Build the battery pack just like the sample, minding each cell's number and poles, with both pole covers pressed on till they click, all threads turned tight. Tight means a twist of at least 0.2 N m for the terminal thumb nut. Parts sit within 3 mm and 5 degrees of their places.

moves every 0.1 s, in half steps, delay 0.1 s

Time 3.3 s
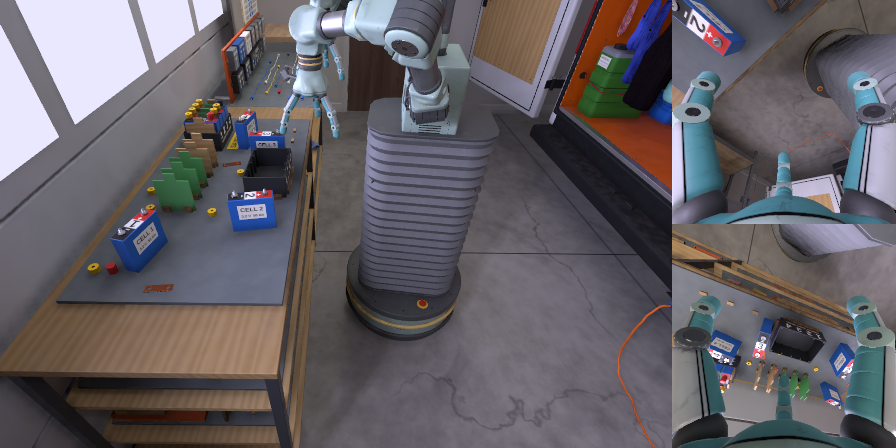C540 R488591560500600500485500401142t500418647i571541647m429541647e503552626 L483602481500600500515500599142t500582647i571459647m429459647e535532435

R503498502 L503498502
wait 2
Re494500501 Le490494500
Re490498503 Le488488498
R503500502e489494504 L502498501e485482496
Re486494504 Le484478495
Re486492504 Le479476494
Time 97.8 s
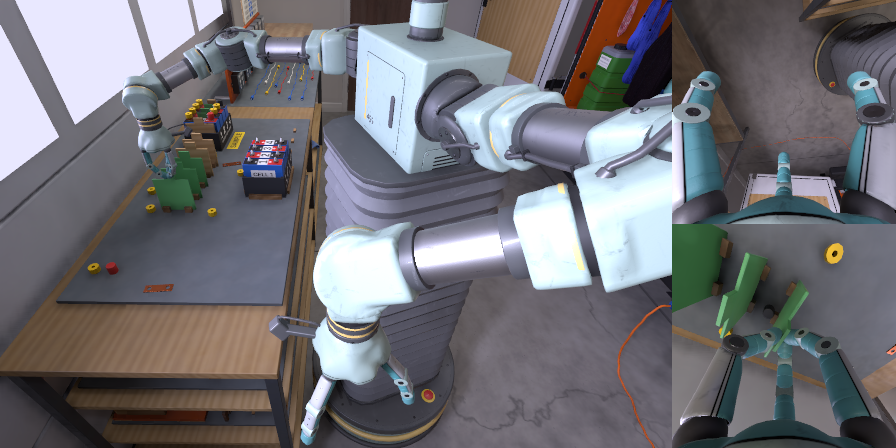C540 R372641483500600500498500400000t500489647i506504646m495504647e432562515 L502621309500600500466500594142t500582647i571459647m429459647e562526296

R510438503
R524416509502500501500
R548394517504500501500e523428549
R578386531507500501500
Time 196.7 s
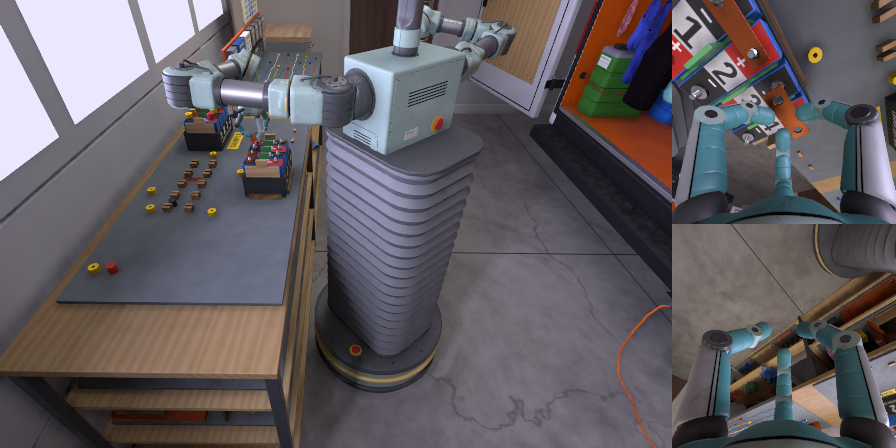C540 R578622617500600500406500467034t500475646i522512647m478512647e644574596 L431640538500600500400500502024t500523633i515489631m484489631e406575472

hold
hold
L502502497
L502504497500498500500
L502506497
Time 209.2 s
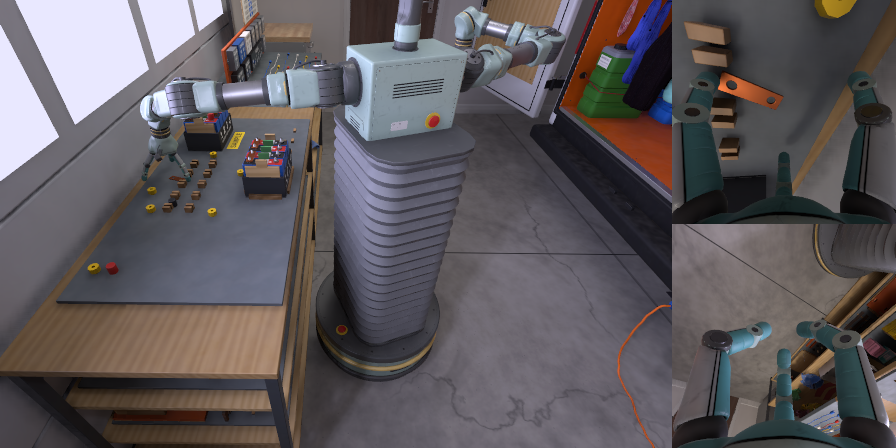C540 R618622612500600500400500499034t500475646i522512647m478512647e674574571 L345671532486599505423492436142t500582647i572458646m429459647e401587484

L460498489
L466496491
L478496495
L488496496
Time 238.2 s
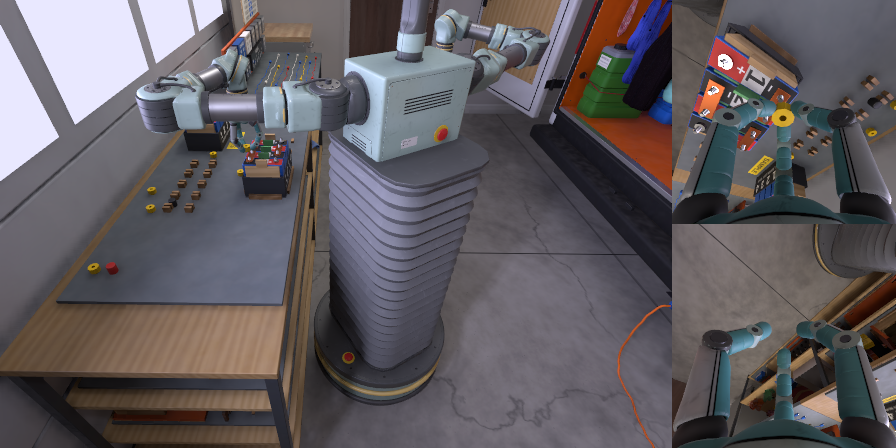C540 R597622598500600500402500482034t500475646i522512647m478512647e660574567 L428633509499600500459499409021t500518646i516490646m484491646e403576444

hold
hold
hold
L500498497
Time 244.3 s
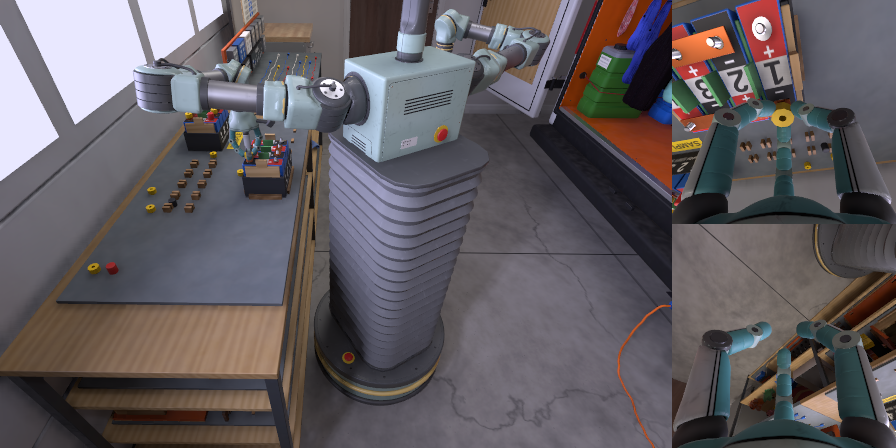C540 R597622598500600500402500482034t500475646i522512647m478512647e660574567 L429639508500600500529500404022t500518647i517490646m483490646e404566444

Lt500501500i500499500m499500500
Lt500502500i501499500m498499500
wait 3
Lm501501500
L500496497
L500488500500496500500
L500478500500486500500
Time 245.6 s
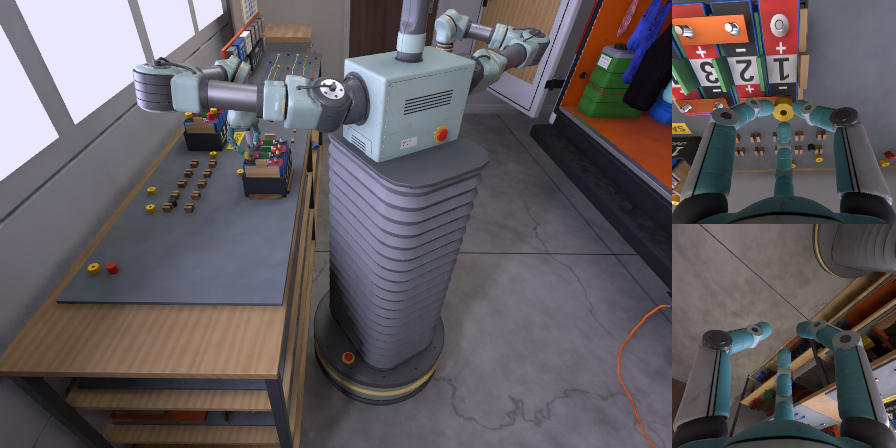C540 R597622598500600500402500482034t500475646i522512647m478512647e660574567 L429637509500600500558500418025t500520647i518489647m482490646e404565444

L501498498501352498500m499499500
L500498497501344498500i500501500
L500498497500342500500t500501500
L500498497500342500500e499508504
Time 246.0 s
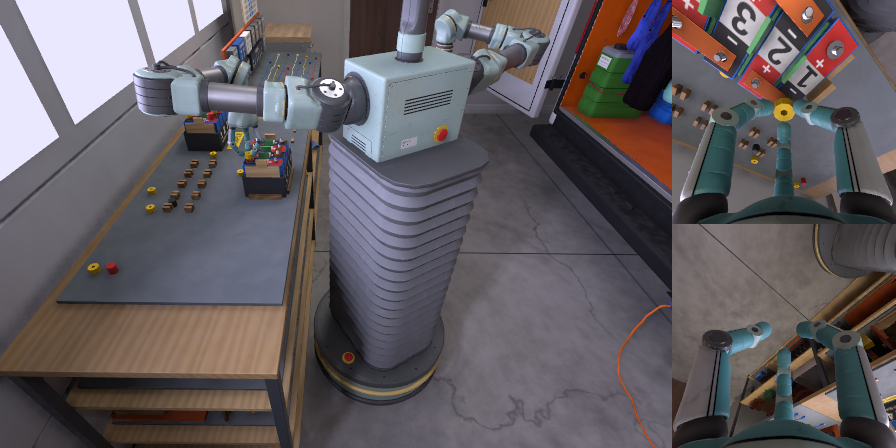C540 R597622598500600500402500483034t500475646i522512647m478512647e660574567 L429637509500600500599500486026t500521647i518489647m482490646e404568444

L501498498500342500500
L501498498500342500500
L501498498500342500500
L500498497500342500500
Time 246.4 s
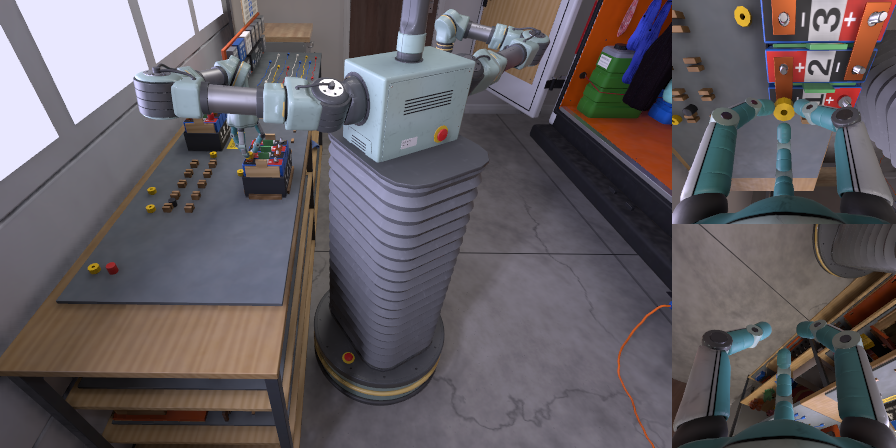C540 R597622598500600500402500483034t500475646i522512647m478512647e660574567 L429637509500600500575500566027t500522647i518489647m482489646e403570444

L500498497500340500500e499508502
L500498497500340500500
L501498498502340501500
L501498498502342501500
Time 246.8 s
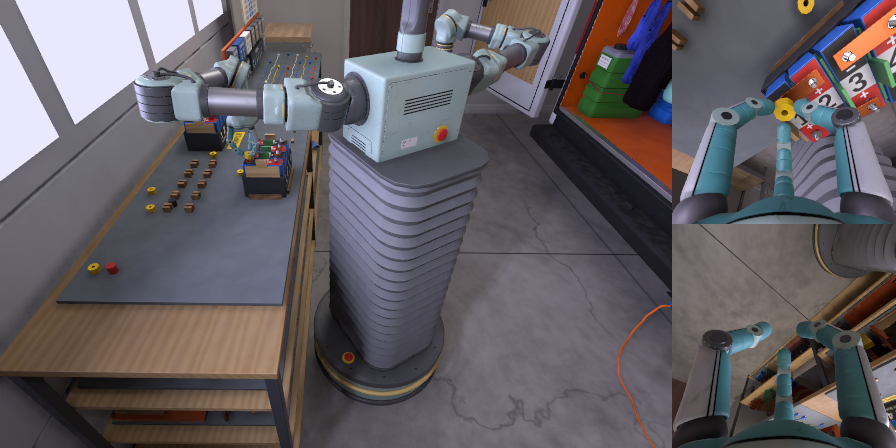C540 R597622598500600500402500482034t500475646i522512647m478512647e660574567 L429637509500600500499500600027t500522647i518489647m482489646e403571443

L501498498500342500500
L501498498500342500500
L501498498500342500500e499504504
L500498497500342500500
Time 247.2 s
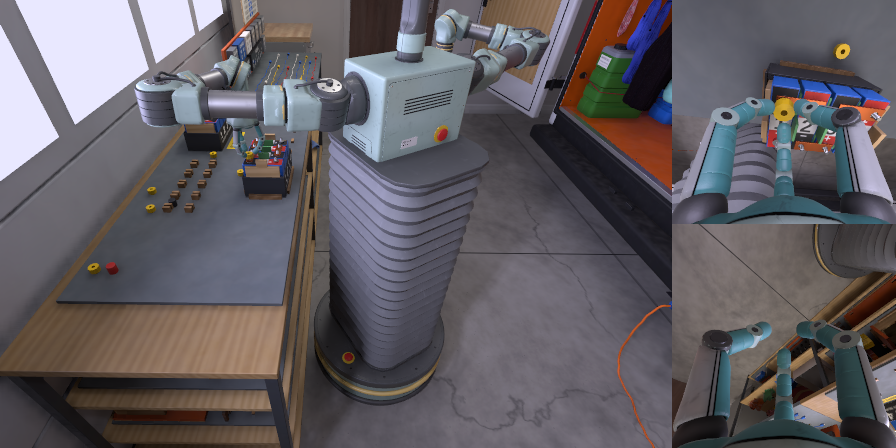C540 R597622598500600500402500482034t500475646i522512647m478512647e660574567 L429637509500600500424500565027t500522647i518489647m482489646e403573444

L500498497500342500500
L501496498500340500500
L501498498500340500500
L501498498502340501500
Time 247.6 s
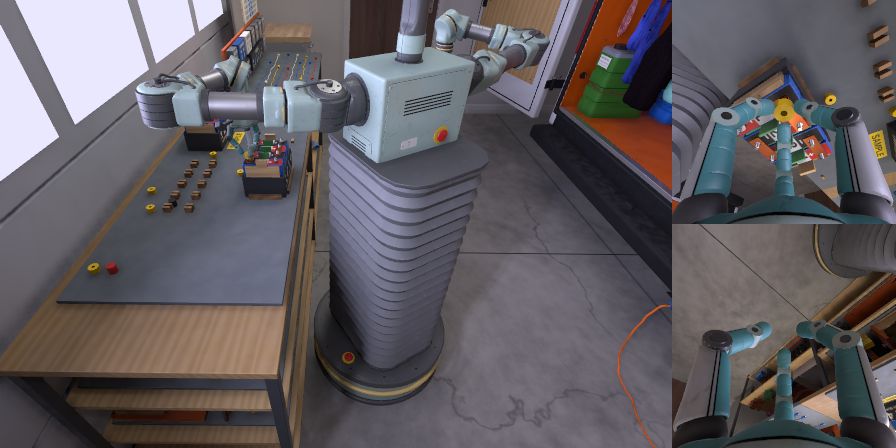C540 R597622598500600500402500482034t500475646i522512647m478512647e660574567 L429637509500600500401500484027t500522647i518489647m482489646e403575443

L501498498502342501500
L501500498500344500500e499508504
L500506497501356498500
L500512497501374498500
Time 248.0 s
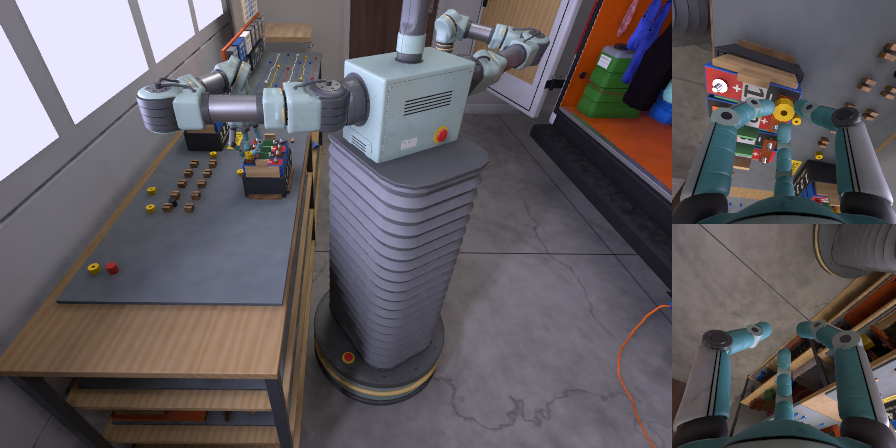C540 R597622598500600500402500482034t500475646i522512647m478512647e660574567 L429637509500600500446500416027t500522647i518489647m482489646e403577444

L500512497500414500500
L502508497500452500500
L501502498
hold
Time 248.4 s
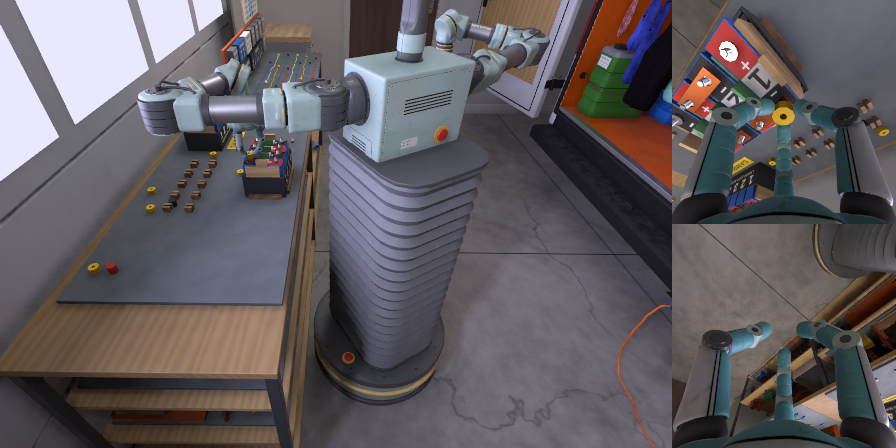C540 R597622598500600500402500483034t500475646i522512647m478512647e660574567 L429639509500600500481500402027t500522647i518490647m481489646e403578443

hold
hold
Lt500495500i496502500m504502500
hold
Lt500495500i499500500
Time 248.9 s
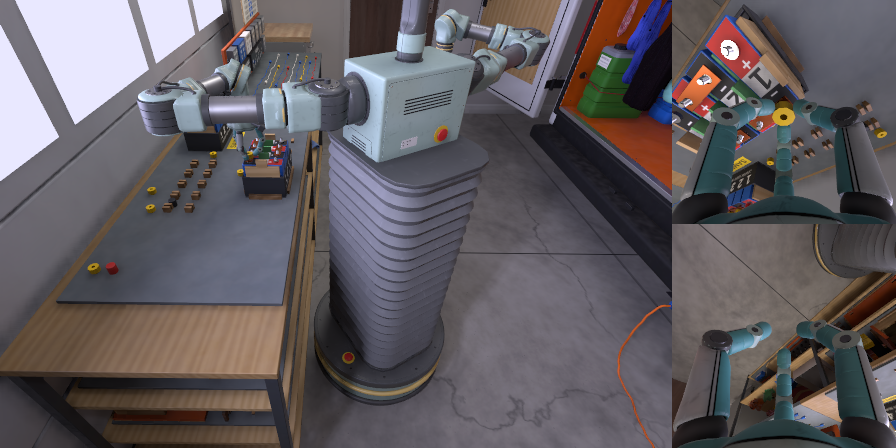C540 R597622598500600500402500483034t500475646i522512647m478512647e660574567 L429639509500600500482500402024t500519647i518490647m483490647e403578443

Lt500498499i497502498m502501499
Lt500495497i493504496m506504496
Lt500493496i489507495m510506495
L501498498500518500500t500494497i491505496m508505496
L501496498500550500500m507504497
L500496497500590500500
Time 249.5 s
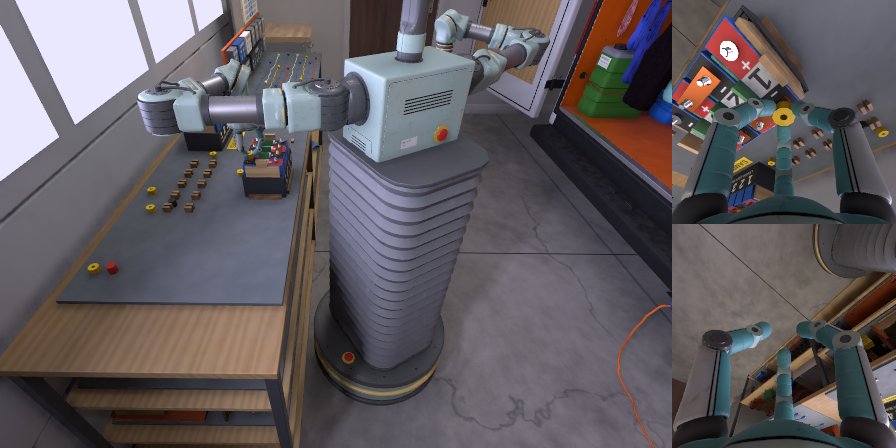C540 R597622598500600500402500483034t500475646i522512647m478512647e660574567 L429639509500600500474500404022t500518646i516490646m483491646e403578443

L500496497500624500500
L500496497500644500500e500486503
L501496498500654500500
L501496498500658500500i492506496m509504496
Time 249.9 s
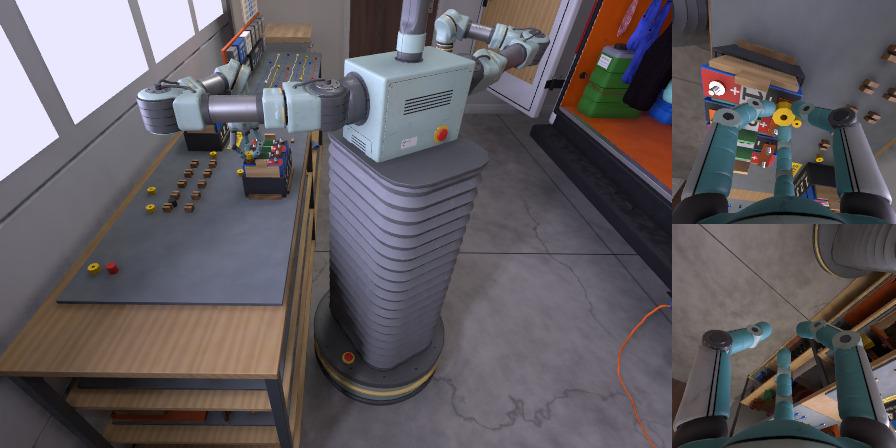C540 R597622598500600500402500483034t500475646i522512647m478512647e660573567 L429639509500600500417500444022t500518646i516490646m483491646e403576443

L501498498500660500500i493506497m508503497
L501498498502660501500t500494497i492506496m510503496
L501496498502660501500t500493497i491507495m511504495e502482504
L501496498500660500500t500492497i490507495m512505495
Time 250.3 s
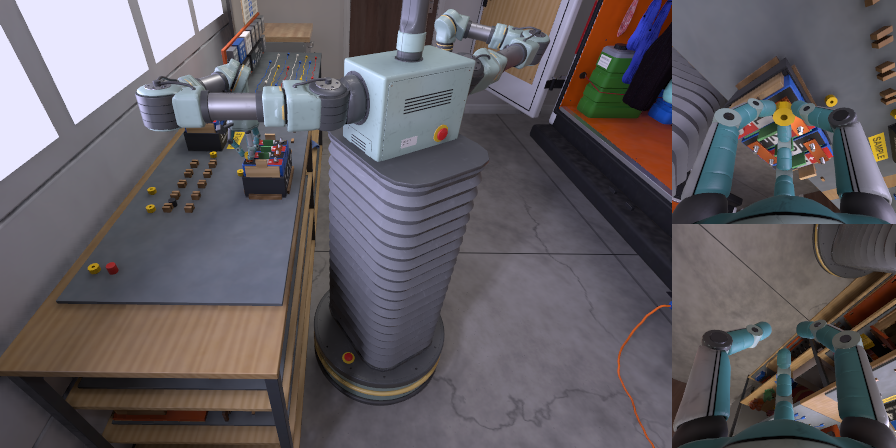C540 R597622598500600500402500482034t500475646i522512647m478512647e660573567 L429639509500600500404500526022t500518646i516490646m483491646e403575443

L500496497500660500500
L500496497500660500500
L500498497500660500500m511504495
L501498498500662500500
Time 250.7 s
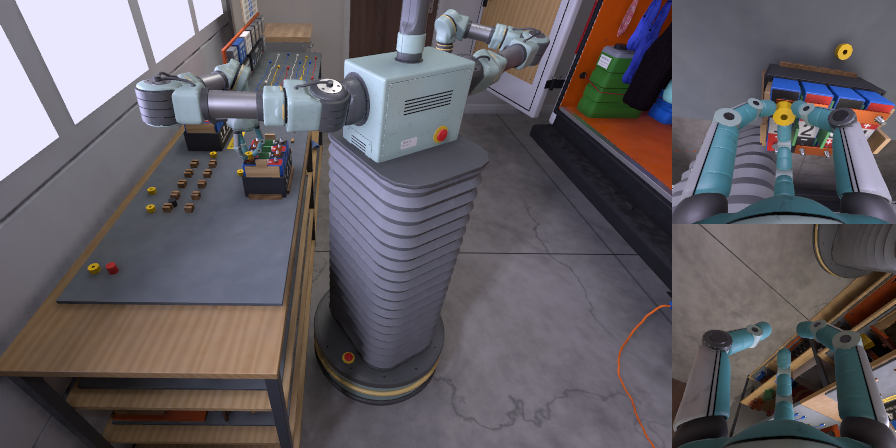C540 R597622598500600500402500483034t500475646i522512647m478512647e660574567 L429639509500600500458500591021t500518646i516491646m484491646e403573443

L501498498500662500500e501484508
L502498497500660500500
L501496496500660500500
L501496496500660500500
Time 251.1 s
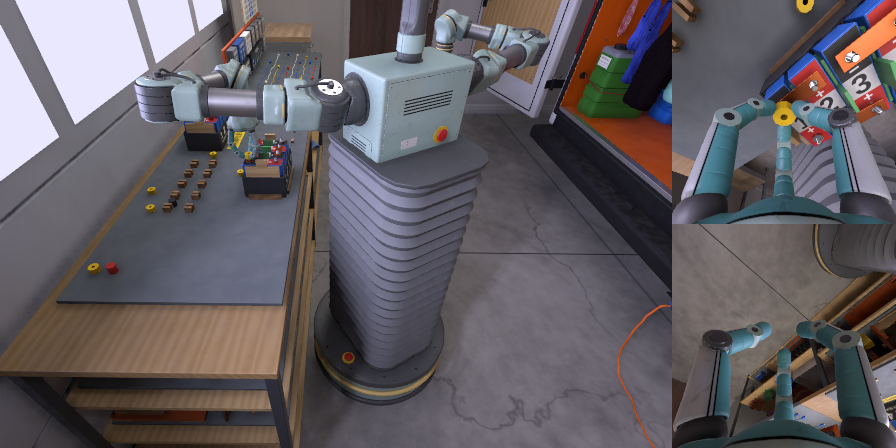C540 R597622598500600500402500482034t500475646i522512647m478512647e660574567 L429639509500600500542500591021t500518646i516491646m484491646e403571444

L500496497500660500500
L500498497500660500500e501484506
L501498498500660500500
L501498498500660500500
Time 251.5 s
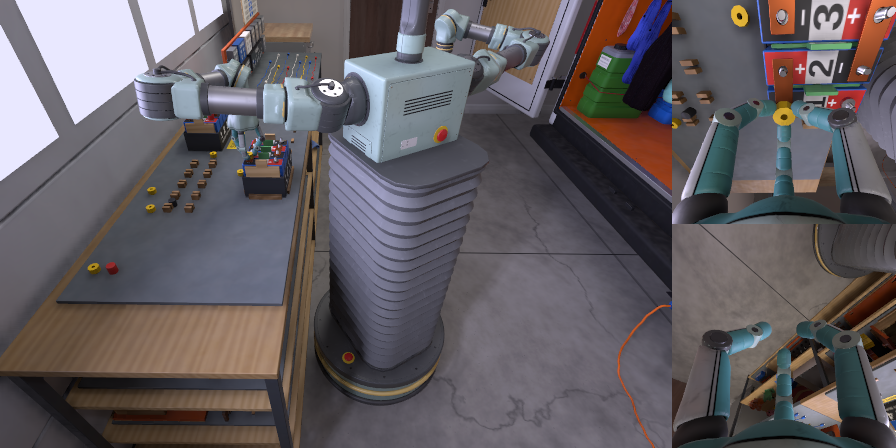C540 R597622598500600500402500483034t500475646i522512647m478512647e660574567 L429639509500600500596500527021t500518647i516491646m484491646e403569444

L500498497500660500500
L500496497500660500500
L500496497500662500500e502484504
L500496497500654500500
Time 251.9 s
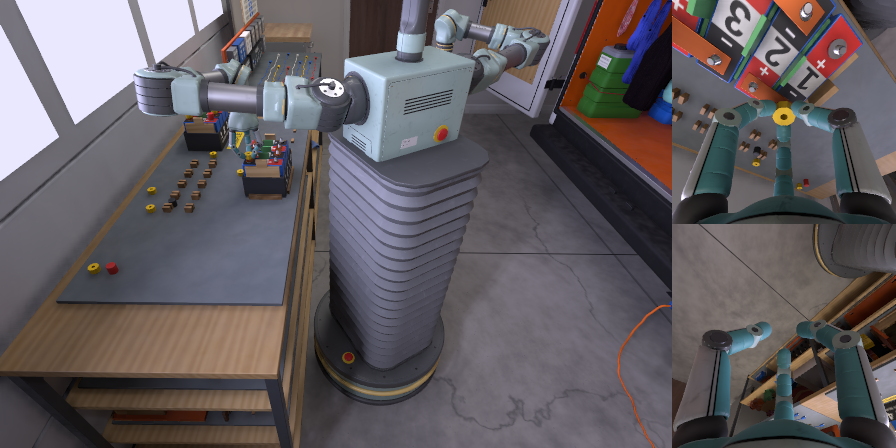C540 R597622598500600500402500483034t500475646i522512647m478512647e660574567 L429639509500600500583500444021t500518647i517491647m484491646e404567444

L500498497500640500500
L500498497500606500500
L500498497500566500500
hold
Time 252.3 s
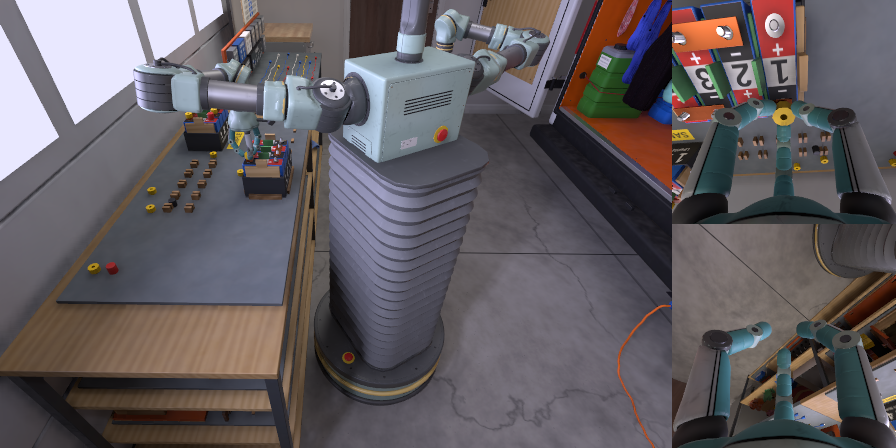C540 R597622598500600500402500482034t500475646i522512647m478512647e660574567 L429639509500600500532500405021t500518646i517491647m484490646e404566444

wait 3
Lt500494497i492505496m508504496
L500496497t500498499i497502499m503501499
Lt500501500i501500500m499500500
Lt500502500i502499500m498499500
Lt500502500
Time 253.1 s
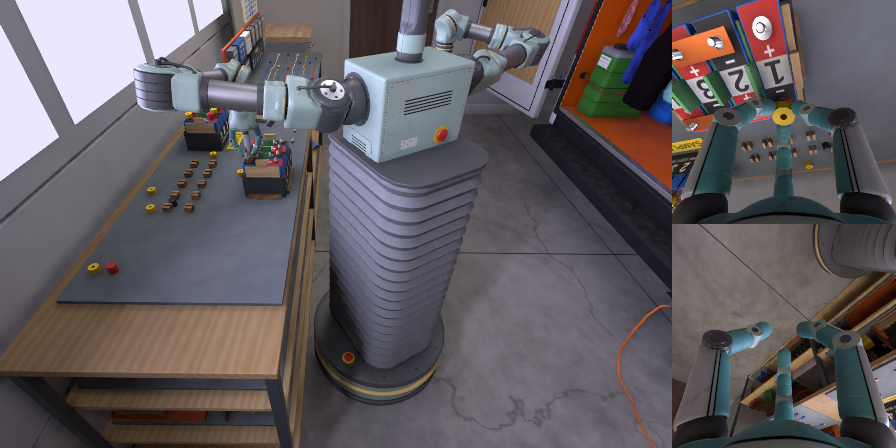C540 R597622598500600500402500482034t500475646i522512647m478512647e660574567 L429639509500600500527500404025t500520647i519490647m482489647e404565444

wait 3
L501496498
L501490498500496500500
L501484498500486500500
L501484498500458500500
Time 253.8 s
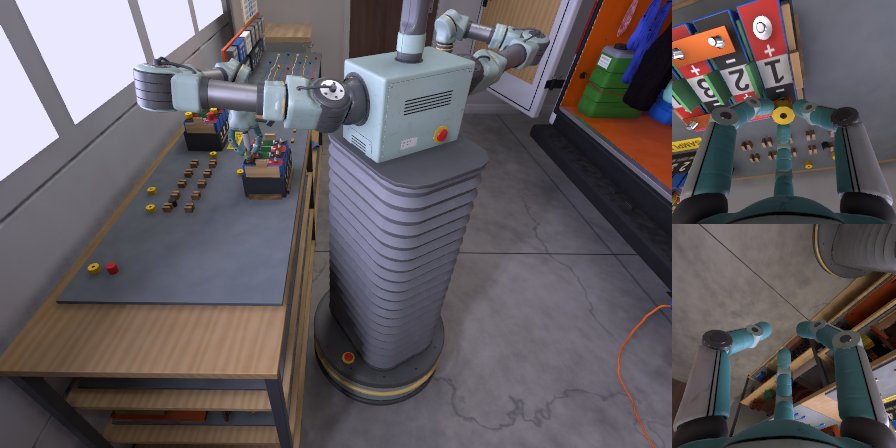C540 R597622598500600500402500482034t500475646i522512647m478512647e660574567 L429638509500600500529500404026t500521647i519489647m482489646e404565444

L501490498500426500500
L500496497500392500500t500501500e499502502
L500498497500366500500
L500498497502350501500
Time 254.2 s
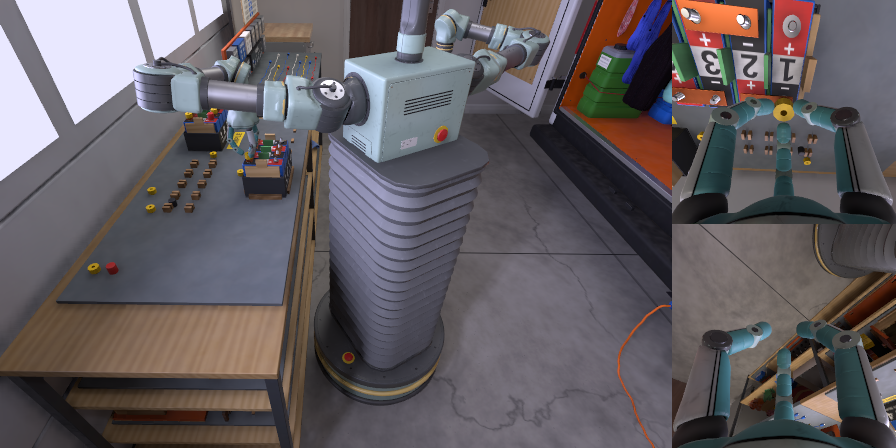C540 R597622598500600500402500483034t500475646i522512647m478512647e660574567 L429637509500600500571500429027t500521647i519489647m482489646e404566444

L501498498502344501500
L501498498502342501500
L501498498501342498500
L500498497501342498500e500508503
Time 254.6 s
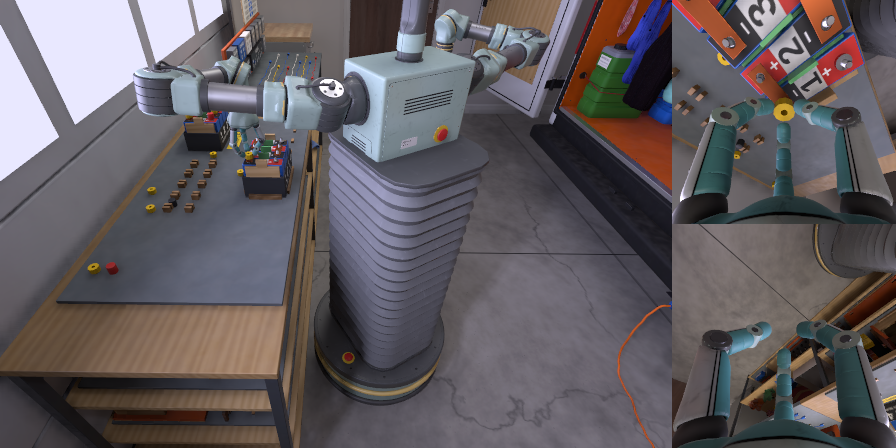C540 R597622598500600500402500483034t500475646i522512647m478512647e660574567 L429637509500600500600500506027t500522647i519489647m482489646e404568444

L500498497500342500500
L500498497500340500500
L501498498500340500500
L501498498500340500500
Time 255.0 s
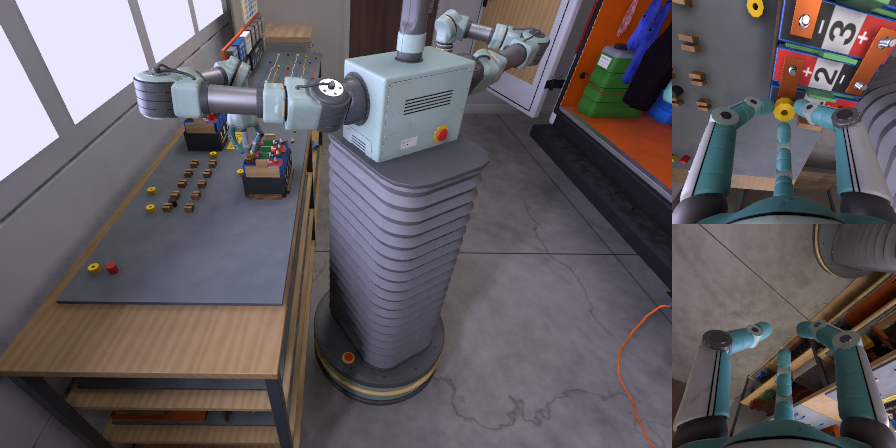C540 R597622598500600500402500483034t500475646i522512647m478512647e660574567 L429637509500600500560500580027t500522647i519489647m482489646e403570444

L501498498500342500500
L502498497500342500500e499508502
L500498497502340501500
L500498497502340501500
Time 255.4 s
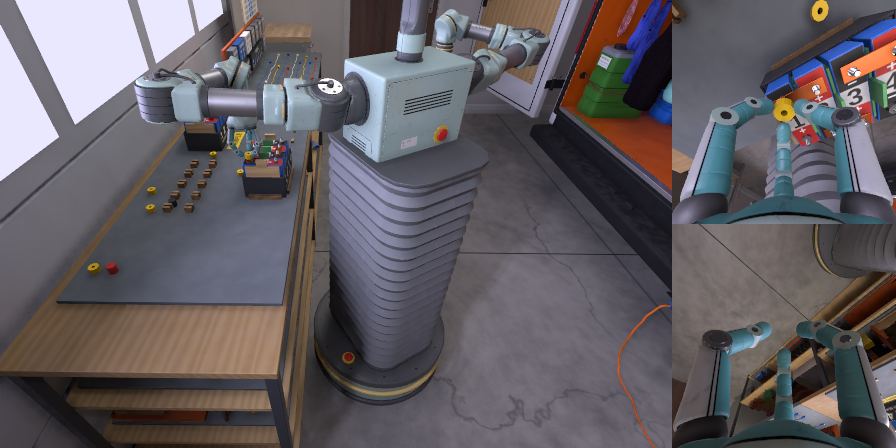C540 R597622598500600500402500483034t500475646i522512647m478512647e660574567 L429637509500600500478500598027t500522647i519489647m482489646e403571443

L501498498500340500500
L501498498500342500500
L501498498500342500500e498510503
L501498498500342500500
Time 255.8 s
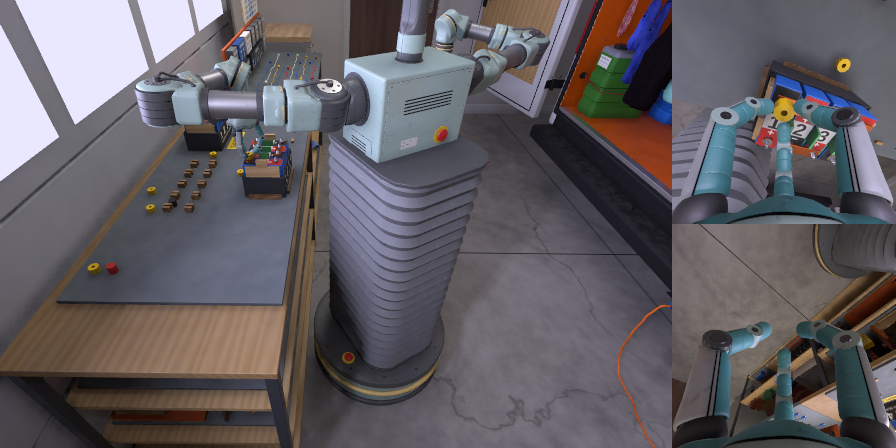C540 R597622598500600500402500483034t500475646i522512647m478512647e660574567 L429637509500600500407500537027t500522647i519489647m482489646e403574443

L500496497500340500500
L501498498500340500500
L500498497500340500500e498508499
L501498498500342500500
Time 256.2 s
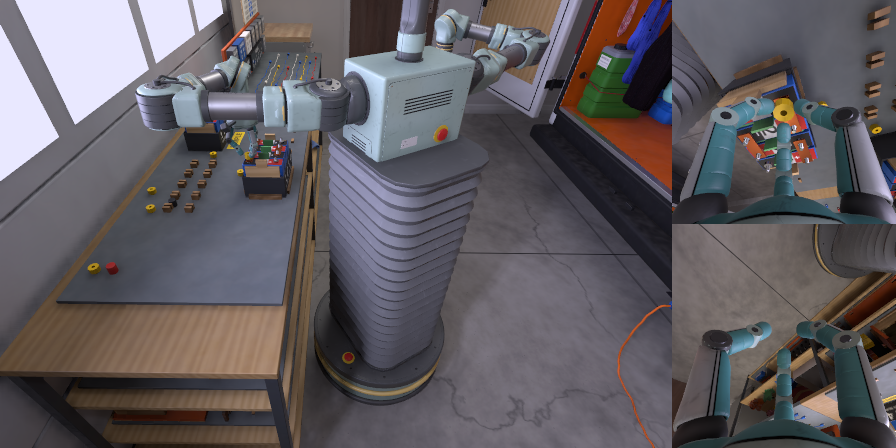C540 R597622598500600500402500483034t500475646i522512647m478512647e660574567 L429637509500600500407500463027t500522647i519489647m482489646e403575443

L501498498502344501500
L501506498502356501500
L501512498500374500500
L500512497501414498500
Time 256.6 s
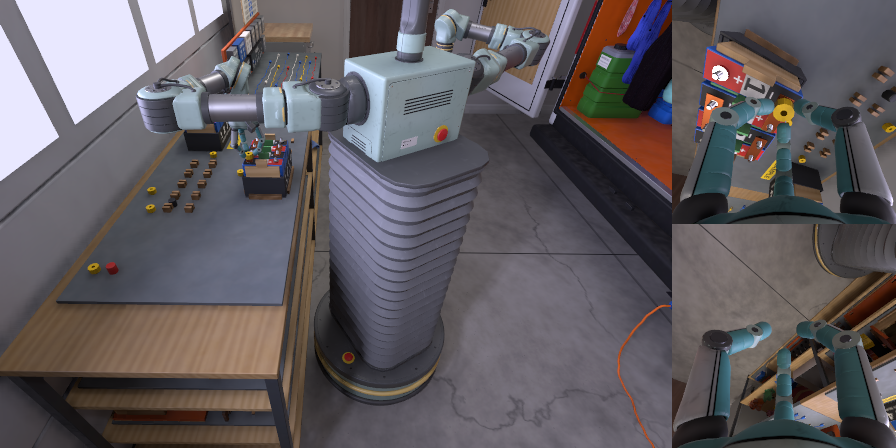C540 R597622598500600500402500483034t500475646i522512647m478512647e660574567 L429638509500600500461500408027t500522647i519489647m482489646e403577444

L500506497501452498500
hold
hold
hold
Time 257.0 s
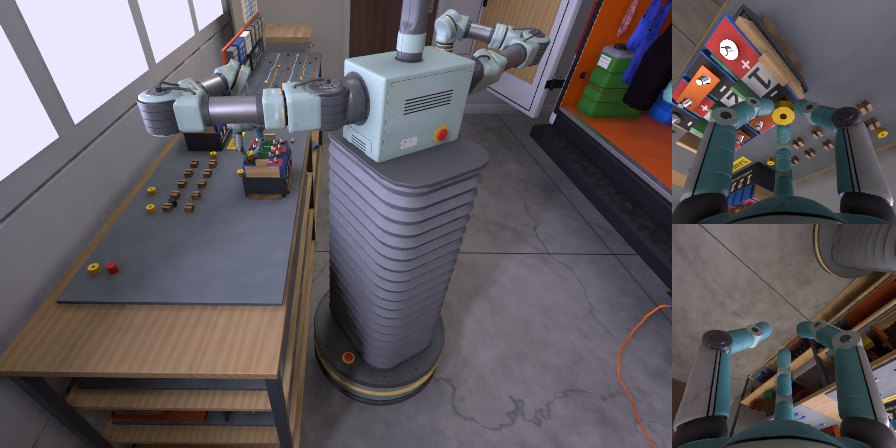C540 R597622598500600500402500483034t500475646i522512647m478512647e660574567 L429639509500600500482500402027t500522647i519489647m482489646e403578443

hold
L501498498t500495500i495502500m504502500
hold
Lt500495500i495503500m504503500
Lt500498499i497502498m502502499
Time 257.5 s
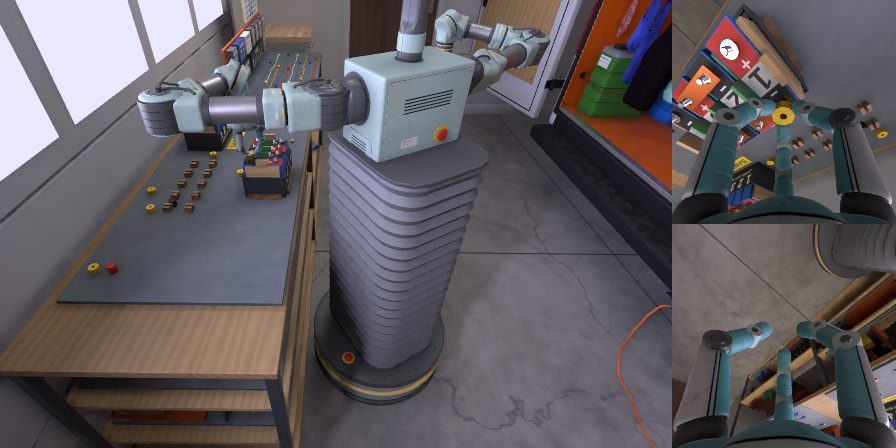C540 R597622598500600500402500483034t500475646i522512647m478512647e660574567 L429639509500600500481500402022t500519647i517490647m483490647e403578443

Lt500495497i493504496m507504496
Lt500492496i489506494m511506494
L501498498500518500500t500491496i489507494
L501498498500550500500e501490506
L501498498500590500500
L501498498500622500500m511505495
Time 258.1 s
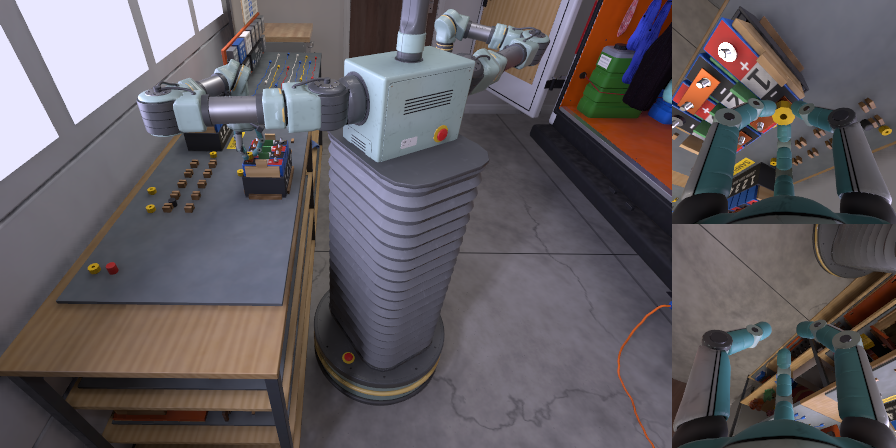C540 R597622598500600500402500482034t500475646i522512647m478512647e660573567 L429639509500600500462500408021t500518646i516491646m484491646e403577443

L501498498500644500500
L502498497500654500500
L501498498500658500500
L502498497502660501500e502486504
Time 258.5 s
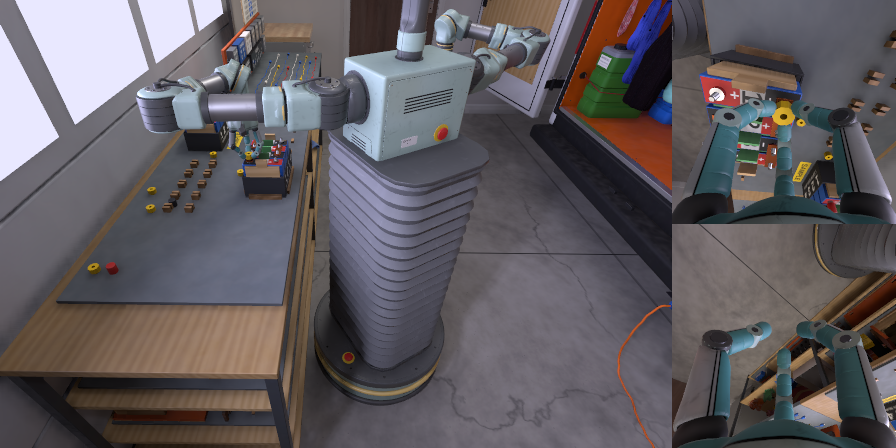C540 R597622598500600500402500482034t500475646i522512647m478512647e660573567 L429639509500600500412500453021t500518646i516491646m484491646e403576443

L502498497502660501500
L501498496502660501500
L501498496499660502500
L500498497499660502500
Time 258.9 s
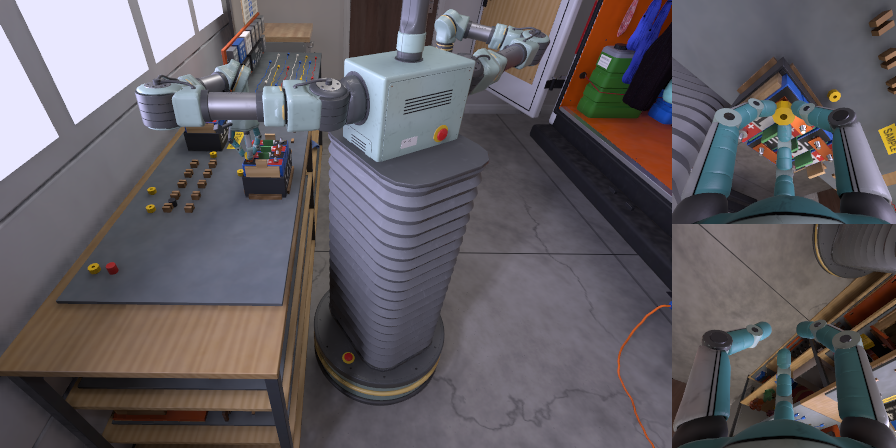C540 R597622598500600500402500483034t500475646i522512647m478512647e660574567 L429639509500600500407500537021t500518646i516491646m484491646e403574443

L500498497499660502500e501482508
L501498498500660500500i490507495m512504495
L500498497500660500500
L500498497500660500500
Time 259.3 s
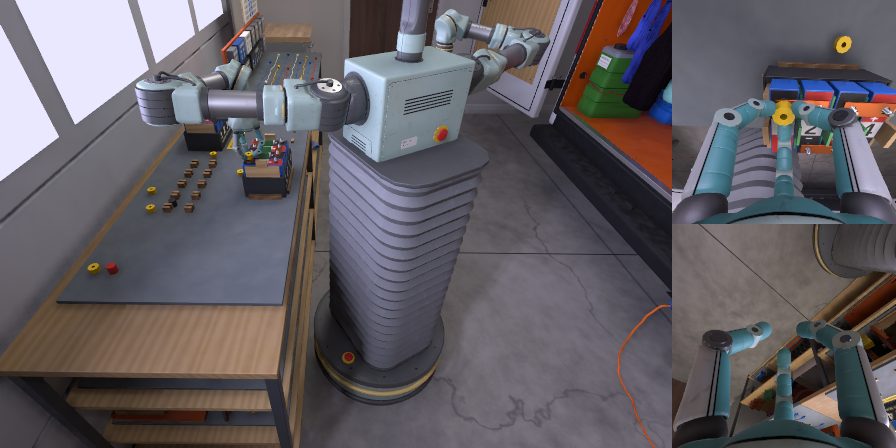C540 R597622598500600500402500483034t500475646i522512647m478512647e660574567 L429639509500600500478500598021t500518646i516491646m484491646e403572444

L500498497500660500500
L500498497500660500500
L500498497500660500500e500484503
L500498497500660500500
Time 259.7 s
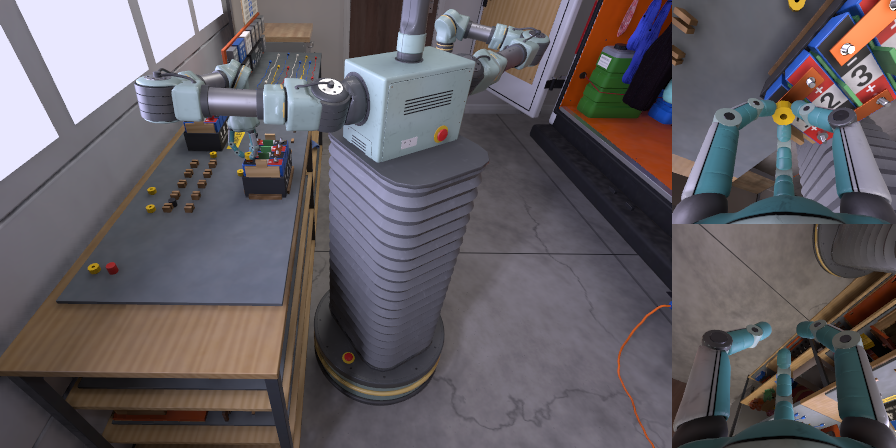C540 R597622598500600500402500483034t500475646i522512647m478512647e660574567 L429639509500600500551500586021t500518646i516491646m484491646e403571444

L500498497500660500500
L500498497500660500500
L500498497500660500500
L500498497500660500500e502482507
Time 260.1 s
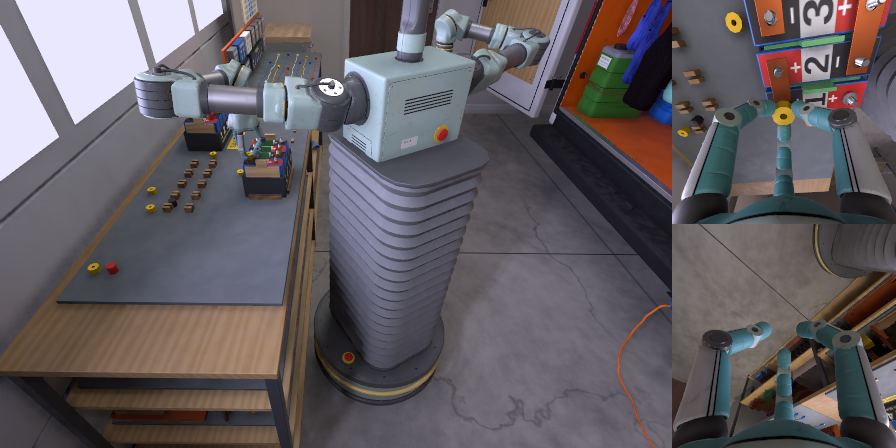C540 R597622598500600500402500482034t500475646i522512647m478512647e660574567 L429639509500600500599500517021t500518646i516491646m484491646e403569444

L500498497500660500500
L500498497500660500500
L501498498500654500500
L501498498500640500500
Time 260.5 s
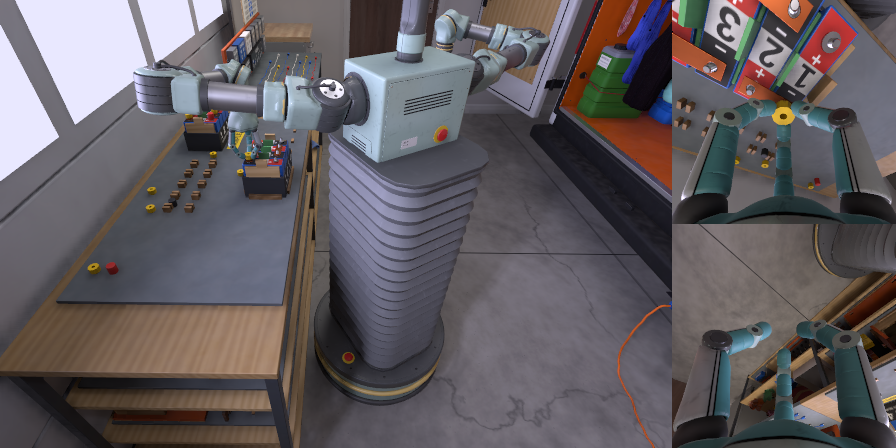C540 R597622598500600500402500483034t500475646i522512647m478512647e660574567 L429639509500600500576500436021t500518646i516491646m484491646e404566444

L501498498500608500500
L501498498500566500500
hold
hold
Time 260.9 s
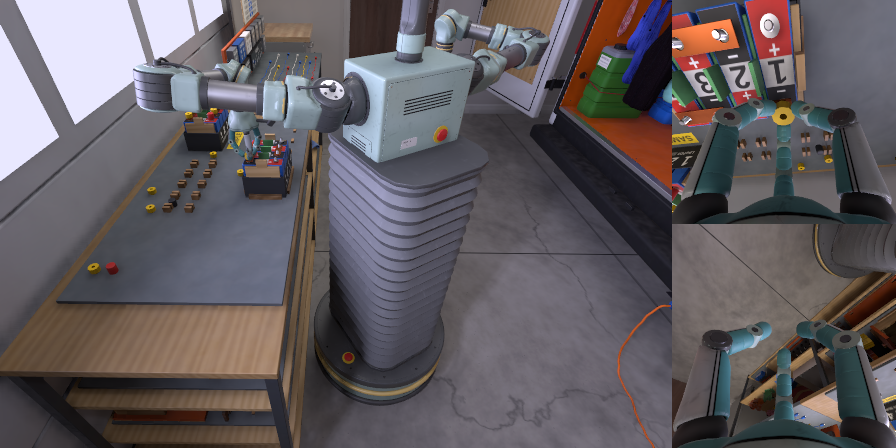C540 R597622598500600500402500483034t500475646i522512647m478512647e660574567 L429639509500600500530500405021t500518646i516491646m484491646e404565445

hold
hold
Lt500494497i492505496m509503496
Lt500498499i497502499m503501499
Lt500501500i501500500m499500500
L501496498t500502500i502499500m498499500
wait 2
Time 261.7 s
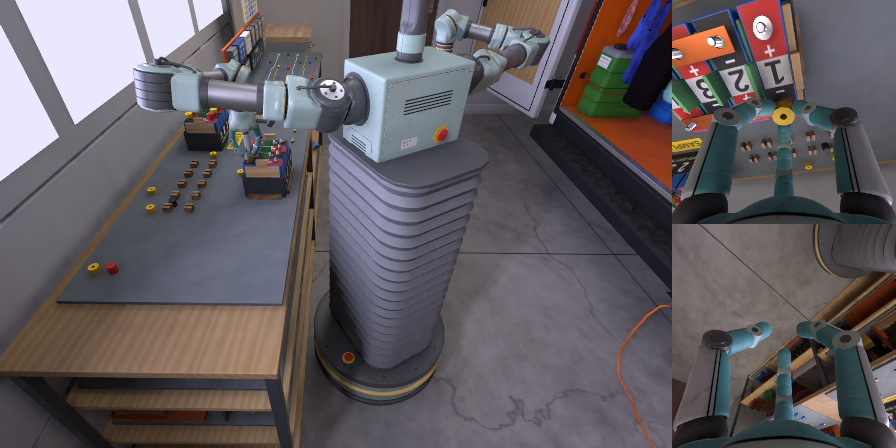C540 R597622598500600500402500483034t500475646i522512647m478512647e660574567 L429639509500600500528500404026t500520646i518490647m482490646e404565445

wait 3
L500490497500496500500
L500484497500488500500
L500484497500458500500e502492501
L501490498500426500500
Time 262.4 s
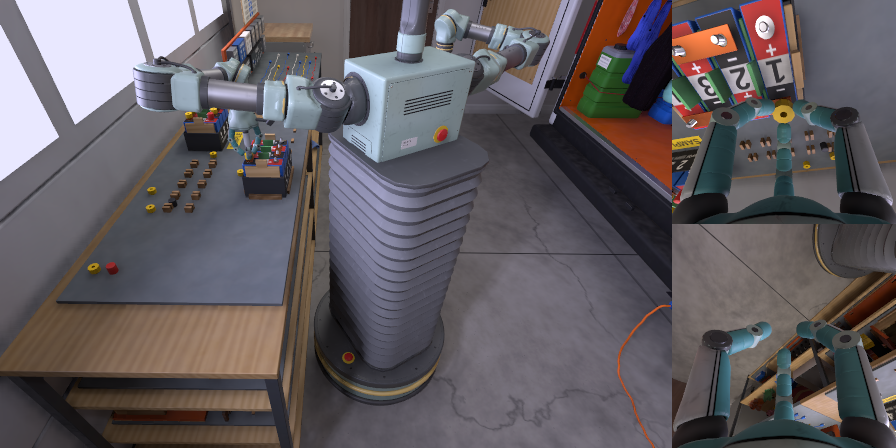C540 R597622598500600500402500483034t500475646i522512647m478512647e660574567 L429638509500600500534500406026t500520646i518490647m482490646e404565444

L501496498500390500500t500501500
L501498498502366501500
L500498497500352500500
L500498497500344500500
